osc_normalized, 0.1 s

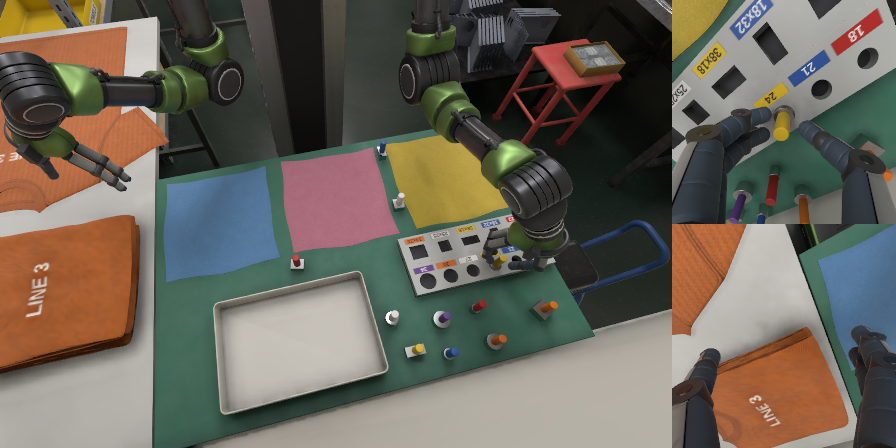R 258 -498 149, 0 0 -100, 34 94 0, 126, tips 0 -75 146, 12 74 147, -12 74 147. L 590 299 56, -4 -4 -100, 68 73 -6, 27, tips 0 23 145, 12 -21 146, -12 -21 146. Base. Camera 758 -100 707, -45 11 -89, 23 97 0

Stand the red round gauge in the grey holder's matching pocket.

[0.000, 0.000, 0.000, 0.000, 0.000, 0.000, -1.00, 0.000, 0.000, 0.000, 0.000, 0.000, 0.000, 0.000, 0.000, 0.000, 0.000, 0.000, 0.000, 0.000, 0.000, 0.000, 0.49, 0.000, 0.000, 0.000, 0.000, 0.000, 0.000, 0.000, 0.000, 0.000, 0.000, 0.000, 0.000]
